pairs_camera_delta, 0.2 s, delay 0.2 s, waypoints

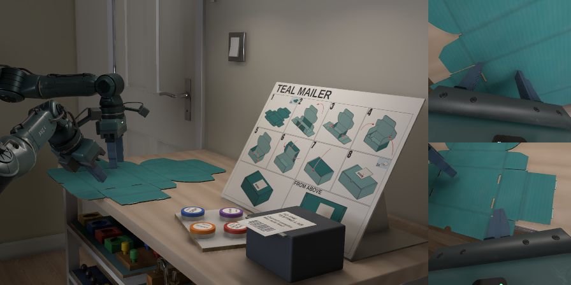R -264 78 1238, 37 62 69, 82 13 -56, 0. L -268 51 1463, 5 98 20, -5 20 -98, 67. Base. Camera 1204, 1 -98 -18

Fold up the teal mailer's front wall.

R: position x=-80 y=+11 z=-8 rotation rx=+1.1 ry=-5.7 rz=-2.5 | L: position x=+15 y=+18 z=-42 rotation rx=+0.0 ry=+7.3 rz=+4.2 grip=+24 | base forward=+0 left=+0 turn_left=+0.0
